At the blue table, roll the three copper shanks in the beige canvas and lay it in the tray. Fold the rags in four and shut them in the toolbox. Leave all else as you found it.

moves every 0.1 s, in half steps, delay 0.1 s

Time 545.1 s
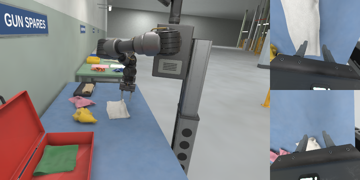C518 R485615594491600500600509498048e501517647 L488617536493600500599507486054e457523495

R430480513500494508500 L485510505499538499500
R427482510500494508500 L486508506499540499500
R428482506500494508500 L486510506500540497500
R428484503500494508496e487484493 L483510503500540497505
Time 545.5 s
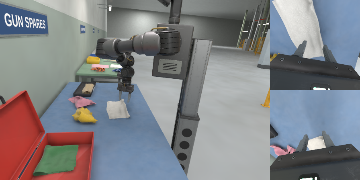C518 R473612596486599500599514501048e500514647 L485619537494600501593506464057e456523494

R428486500500494508500e483484489 L483510503499540499500
R429488496500494508500 L483510506499540499500
R429490490499496510500 L486510506499540499500
R428490486499498513500 L483508506499538499503
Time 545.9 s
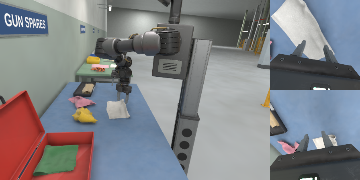C518 R459609596481598499598519505044e497512644 L482621538496600501580504440062e455522493

R425492483499500513500 L483508506499538499500e497502494
R423492482500500514500 L480508506499540499500e497512492
R420492479500500514500 L480508506499540499500e495520485
R420494479499500516500 L480506506499540499500e497520486
